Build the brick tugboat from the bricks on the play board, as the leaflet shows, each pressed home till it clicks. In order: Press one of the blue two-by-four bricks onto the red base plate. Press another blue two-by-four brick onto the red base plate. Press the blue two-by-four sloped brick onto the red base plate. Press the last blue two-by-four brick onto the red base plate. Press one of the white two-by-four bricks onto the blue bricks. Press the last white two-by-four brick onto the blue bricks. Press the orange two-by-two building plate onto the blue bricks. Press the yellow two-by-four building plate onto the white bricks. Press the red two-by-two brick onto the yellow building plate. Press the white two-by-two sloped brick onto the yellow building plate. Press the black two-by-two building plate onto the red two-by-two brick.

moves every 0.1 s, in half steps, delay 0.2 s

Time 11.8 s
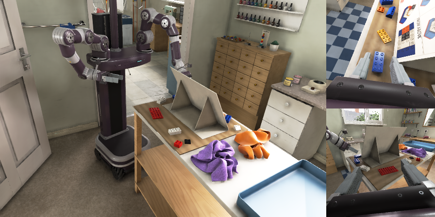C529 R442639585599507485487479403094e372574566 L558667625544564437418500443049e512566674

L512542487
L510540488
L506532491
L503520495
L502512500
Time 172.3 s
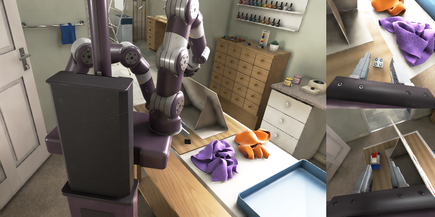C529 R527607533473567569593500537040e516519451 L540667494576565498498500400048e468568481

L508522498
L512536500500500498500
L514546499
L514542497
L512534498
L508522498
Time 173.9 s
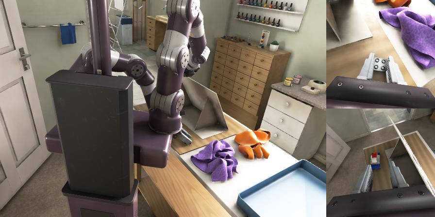C529 R527607533473567569593500537040e517518452 L545680494577564498497500400031e473581482

hold
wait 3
L500490498
L498480498
L495464505500498500500
L489448515
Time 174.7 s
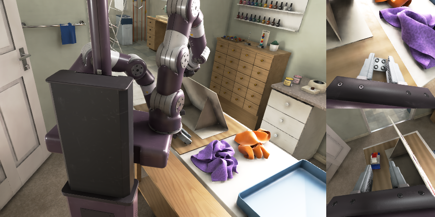C529 R527607533473567569593500537040e517518452 L545680494577564498497500400031e473581482

L480442531500496500500
L471442549500494500500
L458452567500492500500
L449464582500490500500
L445476591500490500500
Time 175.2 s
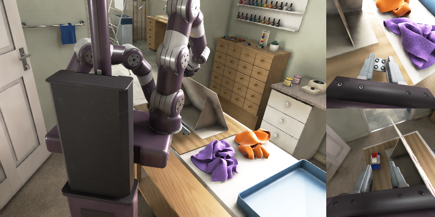C529 R527607533473567569593500537040e517518452 L541668500577564500500500400031e468570484

L444480595500490500500
L441482593500490500500
L441480593500488500500
L439482594500488500500
L439482594500488500500
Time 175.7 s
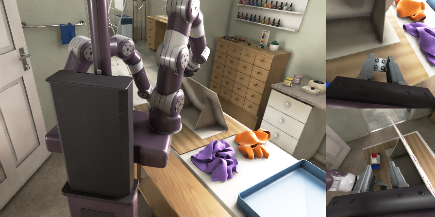C529 R527607533473567569593500537040e517518452 L527661523577564506508500400031e458564496

L441482593502490500500
L443482593502490500500
R497498496 L443484593500490500500
L444490589500488500500
L450500577502490500500
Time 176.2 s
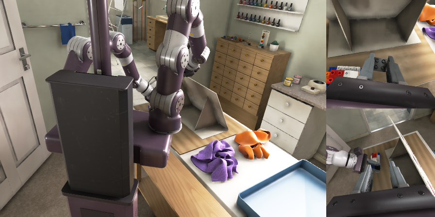C529 R527607533473567569593500537040e517518452 L512657548576564514518500402031e448563507

L458508564502492500500
L472512542502494500500
L483512526500494502500
hold
L496500501
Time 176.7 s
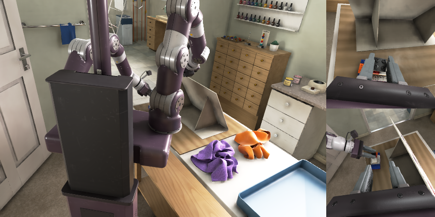C529 R527607533473567569593500537040e516518452 L500657567575564519525500403031e440567516

hold
hold
L500504500500500498500
L500510502497500496500
L500512500
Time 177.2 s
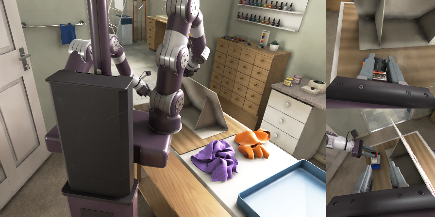C529 R527607533473567569593500537040e516518452 L499658568574564520527500404031e440568516

L500512500500500498500
L500508498
L499506496
hold
L500500500
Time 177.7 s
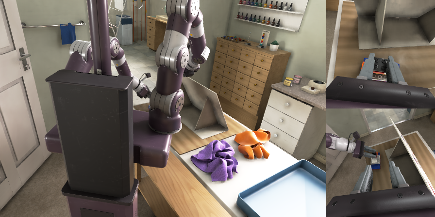C529 R527607533473567569593500537040e516518452 L500662569575563519526498404031e440571518

L498500500
L496502501
hold
L495502497
L497502496
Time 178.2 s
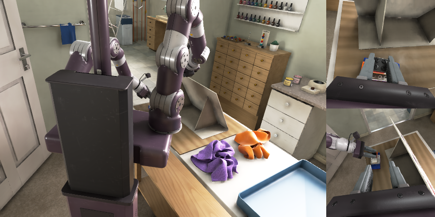C529 R527607532473567569593500537040e516518452 L500662569575563519526498404031e440571518

L500502498
L500506498
L500510498
L500516498498500502500
L500518498
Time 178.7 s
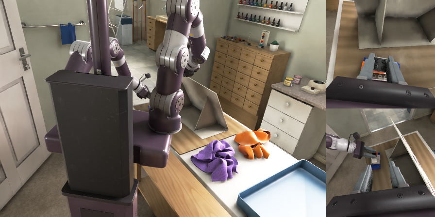C529 R527606532473567569593500537040e516518452 L499662569575563520526498404031e440572518

L500518498
L500520498
hold
hold
L500510498500500502500
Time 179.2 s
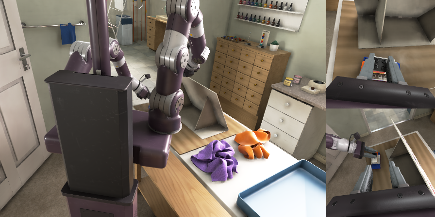C529 R527606532473567569593500537040e517518452 L500663569576563519526498404031e440573519

L500502498500500500500
L500500498
L500500498500500500510
L500500498500500500509
hold
hold
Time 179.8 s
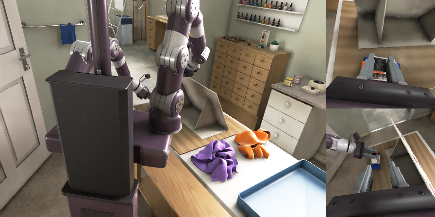C529 R527607533473567569593500537040e516518452 L499663569576562519526498404040e440573518

L500498500
L498492498
L493482497
L485466495
L476452491500500500540
L465438491500500502540
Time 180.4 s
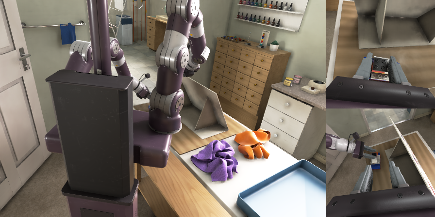C529 R527607533473567569593500537040e516518452 L499662569576563519526498404040e440571518

L457430488501500504537
L451428487501500504500
L448430486501500504500
L453436487499502504500
L459444488499502504500
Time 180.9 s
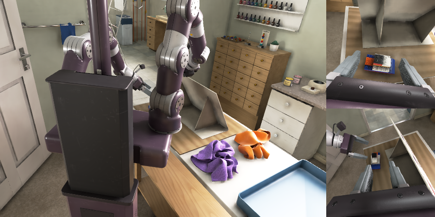C529 R527607533473567569593500537040e516518452 L490646566574564520527499404094e433557512

L470460492
L480474494500500502500
L491488496
hold
hold
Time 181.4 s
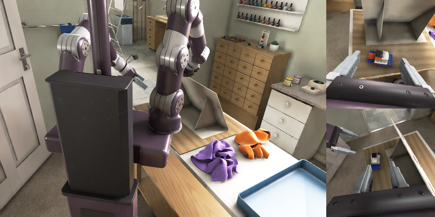C529 R527607533473567569593500537040e516518452 L480634564572566520527500404094e427546506

hold
hold
R500498498500500500540
R500498498500500500540
R498498498500500500540
R498498498500500500521
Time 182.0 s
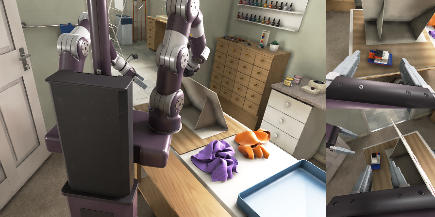C529 R527607533473567569593500537058e516518452 L480634564572566520527500404094e427546506

hold
hold
hold
hold
hold
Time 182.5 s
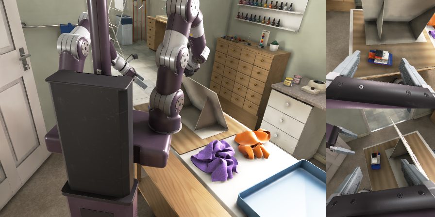C529 R527607533473567569593500537094e516518452 L480634564572566520527500404094e427546506

hold
hold
hold
hold
hold
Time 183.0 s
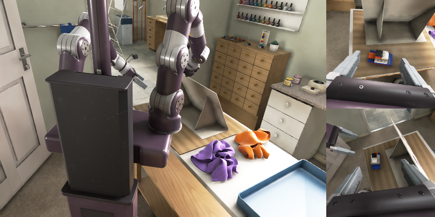C529 R527607533473567569593500537094e516518452 L480634564572566520527500404094e427546506

done
